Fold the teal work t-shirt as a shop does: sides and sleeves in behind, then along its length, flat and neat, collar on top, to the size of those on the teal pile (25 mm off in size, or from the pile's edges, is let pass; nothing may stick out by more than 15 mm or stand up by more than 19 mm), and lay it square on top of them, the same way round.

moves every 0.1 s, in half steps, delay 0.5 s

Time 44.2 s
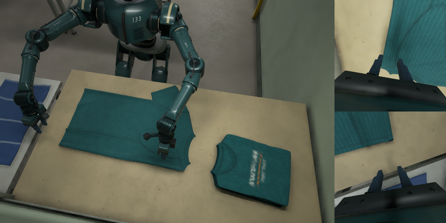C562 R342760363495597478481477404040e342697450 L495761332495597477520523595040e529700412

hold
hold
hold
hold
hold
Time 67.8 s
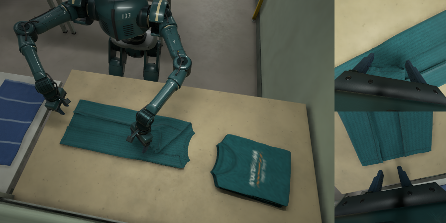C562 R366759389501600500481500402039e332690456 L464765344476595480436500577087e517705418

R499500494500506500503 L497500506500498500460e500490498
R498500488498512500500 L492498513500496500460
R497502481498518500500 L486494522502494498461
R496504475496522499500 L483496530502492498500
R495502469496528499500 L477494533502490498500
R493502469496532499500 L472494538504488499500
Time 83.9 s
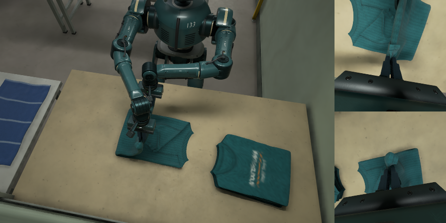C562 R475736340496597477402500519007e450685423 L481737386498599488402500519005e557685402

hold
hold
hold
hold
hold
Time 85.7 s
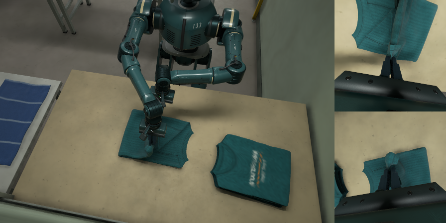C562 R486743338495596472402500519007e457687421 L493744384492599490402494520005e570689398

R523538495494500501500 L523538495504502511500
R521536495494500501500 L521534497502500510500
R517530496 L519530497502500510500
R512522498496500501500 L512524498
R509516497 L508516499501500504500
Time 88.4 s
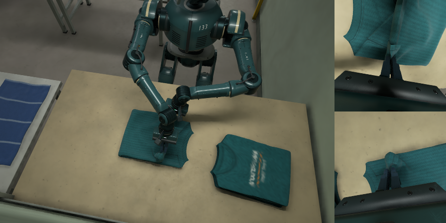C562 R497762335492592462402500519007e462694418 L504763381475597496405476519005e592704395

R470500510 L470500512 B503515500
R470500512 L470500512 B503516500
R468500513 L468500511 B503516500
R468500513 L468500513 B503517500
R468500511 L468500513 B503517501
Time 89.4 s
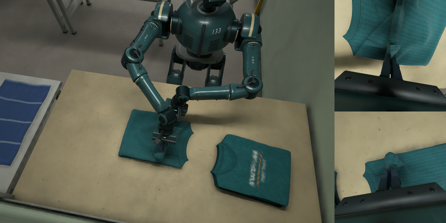C562 R497762335492592462402500519007e461691417 L504763381475597496405476519005e592705389

R470500512 L470500510 B503516500
R470500512 L470498514 B503515500
R470500510 L470498512 B503515500
R472500510 L472500510 B503515500
R476500511 L474500510 B502514500
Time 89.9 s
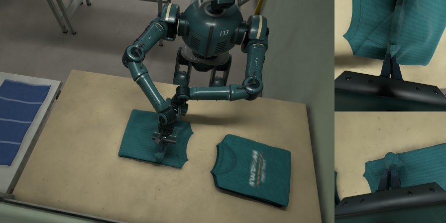C562 R497762335492592462402500519007e462689417 L504763382475597496405476519005e592705388

R476500511 L474500510500500502500 B502513500
R474500510 L476500511 B502512500
R476500509 L478500509 B502511500
R481500507 L481500507 B502511500
R483500507 L481500507 B502510500
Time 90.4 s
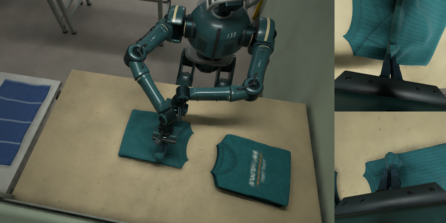C562 R497762335492592462402500519007e464688418 L504763381475597496405476519005e592705387

R483500505 L483500507 B502509500
R485500506 L485500506 B501508500
R487500506 L487500506 B501506500
R489500504 L491500505 B501505500
R491500503 L491500505 B501504500
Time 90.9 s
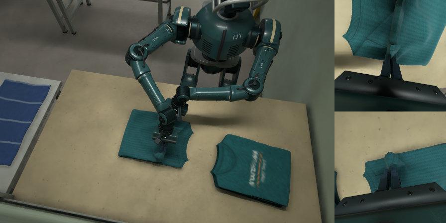C562 R497762336492592462402500519007e466688419 L504763382475597496405476519005e592705387

R494500501 L494500501 B501504500
L496500501
R498500500
hold
hold
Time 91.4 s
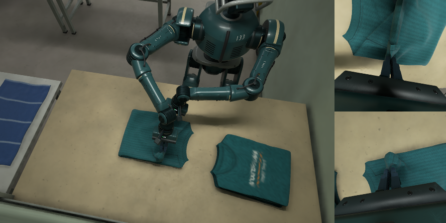C562 R496762336492592462402500519007e467688420 L504763382475597496405476519005e592705388

hold
R502504498502500502500 L502504498
R505508497503500505500 L507508497502500502500
R509512495507500507500 L511512496503500505500
R513516496511502510500 L513516494503502507500
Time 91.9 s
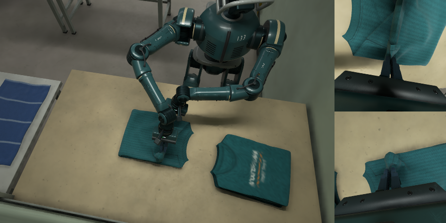C562 R496762335492592462402500519007e467688420 L503763381474597496405476519005e592706388

R517520495510502512500 L515518496503502507500
R517522495512502512500 L517522495505500507500
R517522495514500512500 L517522495505502507500
R517522495514500514500 L517522495503502507500
R517522495512502516500 L517522496503500509500
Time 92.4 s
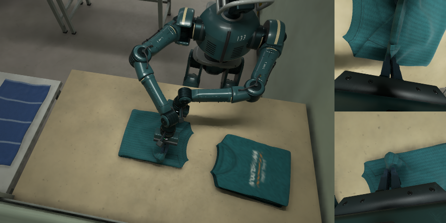C562 R498764335488593466402495519007e470688417 L505765381472596497405473518005e594707387

R517522496512502516500 L519522497505500509500
R517522496513502518500 L519522497505502507500
R517522496513504520500 L517522496503502507500
R515518496511504518500 L515518496503500507500
R515516496510502516500 L514516498503500507500
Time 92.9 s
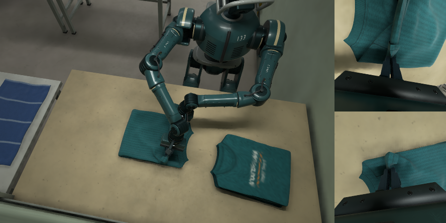C562 R503770333476595477404481519007e481692409 L510771379466594501408467519005e602711384

R510512498508502511500 L510512498501500506500
R508508499507500509500 L506508499501502504500
L504504501
hold
hold
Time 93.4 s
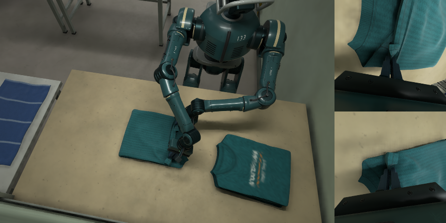C562 R507776332461591489409463519007e498699403 L514777378460592504410460518005e609717383

hold
R502500498497502491540 L502500498499500492540
R506500499496502483540 L507498497496500483540
R510498498496500475540 L510498498493500477540
R517498496494498471535 L517498496494498471534
R521498495493500469500 L521498495495498469500
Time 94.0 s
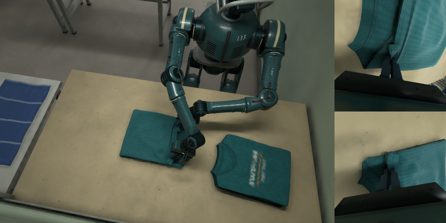C562 R508777332456589493411457517007e505702401 L515778378458591505411458518005e613718382

R527500496493500469500 L525498494493500469500
R529502494494500471500 L529500494494500471500
R531504495496500473500 L531502493494500473500
R531506493495500477500 L533506493496500475500
R533506493495500481500 L533504495497500481500
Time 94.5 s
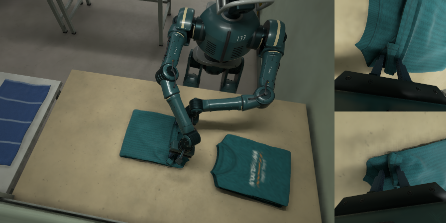C562 R511777331471595490405473519038e498701403 L518778378473596502405474519039e606714383

R533504493498500486500 L533504493498500488500
R533502493499500492500 L534502491499500494500
R533500493 L533500493499500496500
R531498495 L531498495
R525490496500500502500 L525490496500500502500
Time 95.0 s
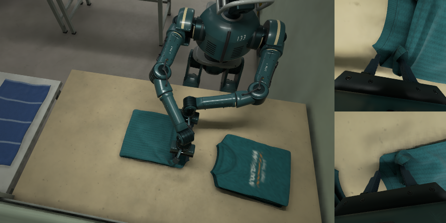C562 R519778330497599485402500519055e491702405 L526778376500600497402500520055e599709385

R519480497501500504500 L517480496501500504500
R500464498501500506500 L500466500503500507500
R483454504501500508500 L483456504503500509500
R465456507501500508500 L467456507501500506500
R458466508 L458464510501500504500
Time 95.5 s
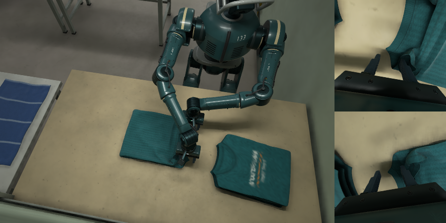C562 R528778328504599483402507519055e495704403 L535779374506600495402507520055e604708383

R471482506502500502500 L471482506
hold
L500500500
hold
hold
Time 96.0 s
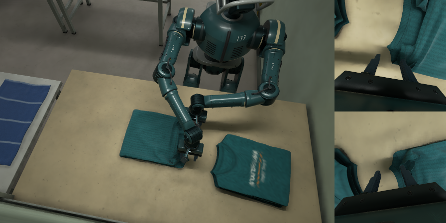C562 R526769329498599484402501519055e495698403 L533769374500600496402501520055e607704381

R500500500
hold
hold
hold
R495500505500500498500 L495500503
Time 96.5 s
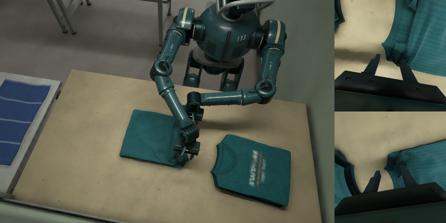C562 R522766329497599485402500519055e492696404 L529767375500600497402500520055e604703382

R491502509 L491502507498500498500
R484504514499500496500 L484504512499500496500
R479506517499500494500 L480506513499500496500
R477508521501500492500 L479510515499500494500
R479512521501500492500 L479512515499500492500
R481516519501500492500 L479514515497500491500
R485516516501500492500 L482516513497500493500
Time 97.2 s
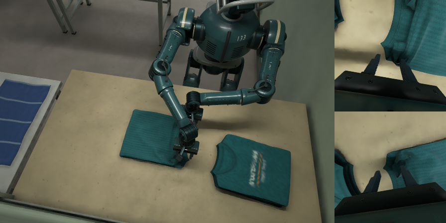C562 R522766330498599485402501519055e491696405 L529767376500600496402501520055e603703383

R490516513501500492500 L488516510499500494500
R493518509499500492500 L493518505499500492500
R495522505499500494500 L496522501499500494500
R497524504501500494500 L498524502499500496500
R502526500 L500526500
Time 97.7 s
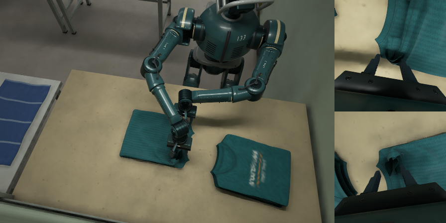C562 R516769335504599485402507519055e481697409 L523770380507600495402508520055e593704387

R502526500e507504497 L502526500
R508516499e511502492 L509516497
R517504496 L517506496
R525502496 L525502496
R531500493 L531500493
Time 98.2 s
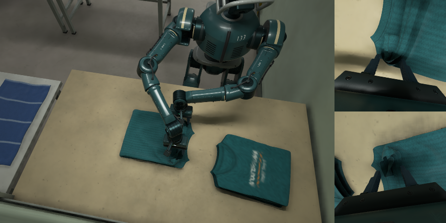C562 R514774338511598485403514519055e477700411 L521776382513599494403514520055e588707391

R533500493 L533500493
R531500493 L533500493
R531500495 L531500495
R531500495 L531500493
R529500494 L529500494
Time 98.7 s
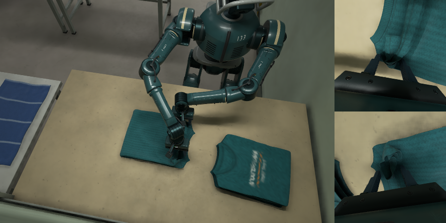C562 R517778337511598485403514519055e480702410 L524779381513599494403514520055e590709389

R527498494 L527498494
R525494494 L525494494
R521490493 L523488495
R517482493 L516482498
R511476494 L510476498
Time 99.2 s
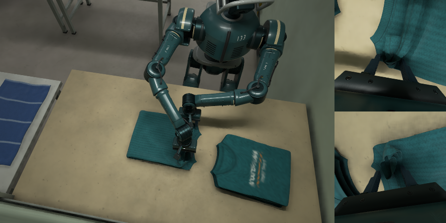C562 R526778335511598486403514519055e486702407 L533779379512599494403513520055e599708385

R503474496 L504474501
R496474497 L498474500
R490476497 L492476501
R488476496 L488476502
R484478498 L485478504
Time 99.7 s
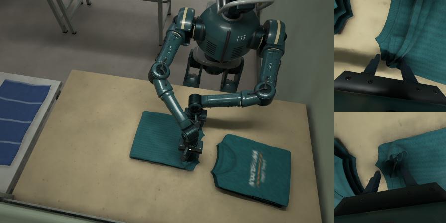C562 R532776334511598486403514519055e490702405 L539777378513599494403514520055e606706382

R482480499 L483480504
R484486502 L485486504
R488490500 L490492502
L494496501
hold
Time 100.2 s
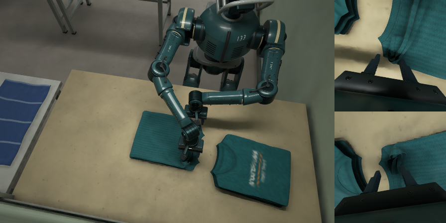C562 R531769333511598485403514519055e490698405 L539770378513599494403514520055e605702382

hold
hold
R492500499500500500465 L496500501500500500465
R484500496 L490500502
R475502492498500500500 L481502505500500498500
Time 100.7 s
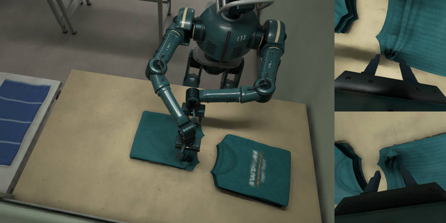C562 R528765333511598485403514519055e487696406 L535766379513599494403514520055e602701383

R469504491496500497500 L479504507
R465508491 L476508509498500498500
R463510488498500498500 L475510506499500496500
R465514489496502497500 L475512506
R469516491 L479514507498500498500
R475516492496500499500 L481516505498500498500
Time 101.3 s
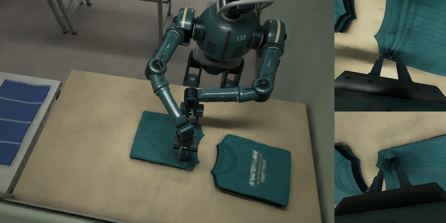C562 R525765332511598485403514519033e486697407 L533766379513599494403514520031e600701384

R479516493496500497500 L485518504498500498500
R483520495 L490520502
R488520496498500498500 L491520503500500498500
R496522497 L496522501
R498524500498500500500 L498524502500500498500
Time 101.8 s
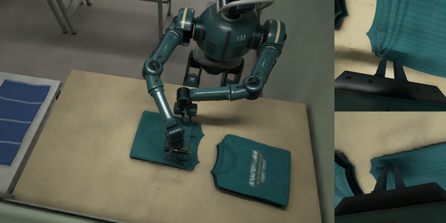C562 R515768329514597482403517520020e483700408 L527769381516598493403517520020e592703388

R500524500 L500524500
R500524500 L500524500
R502522500 L500520498
R500516500 L500514500
L500508500
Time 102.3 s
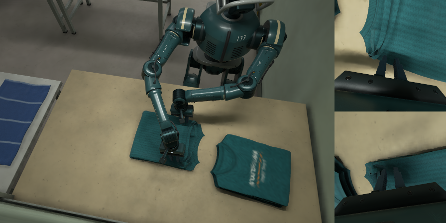C562 R511774327516597480404519519020e482704409 L524775382518598493404519519020e587706391

hold
hold
hold
R506504499501500506540 L504504499501500506540
R510504498502500512540 L510506498502500512540
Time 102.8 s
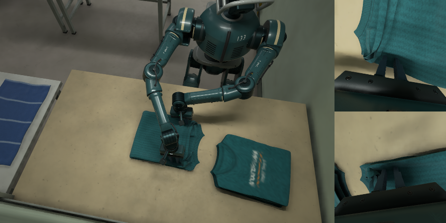C562 R511779327515597479404519519020e483707409 L524780382519598493404520519020e586709392

R512504498502500512540 L515504496502500512540
R512504498502500510540 L515504496502500510540
R514502498503500509540 L515504496503500509540
R515504496503500507540 L517504496501500506540
R515504496501500506540 L517504496501500504540
